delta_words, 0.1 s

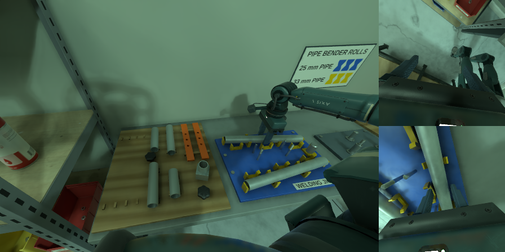R 316 438 450, 0 100 1, -2 -1 100, 43. L -454 315 -99, 0 100 0, 88 0 48, 110. Base. Head -24 40. Camera 490, 0 64 77, 100 0 0

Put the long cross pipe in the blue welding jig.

R left 9 up 38 tipaway 0 L right 0 B500500500
